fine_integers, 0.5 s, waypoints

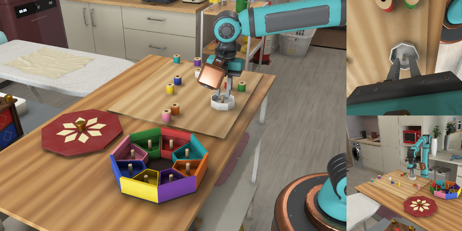R 528 108 55, 0 0 -100, -100 -3 0, 24. Base. Camera 288 1107 579, 34 -79 -52, -93 -38 -2
52762,10792,5518,22569,-21817,-15,2356,0,0,0

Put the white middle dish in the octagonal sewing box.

52801,10847,3784,22572,-21823,-9,2356,-15,-19,1
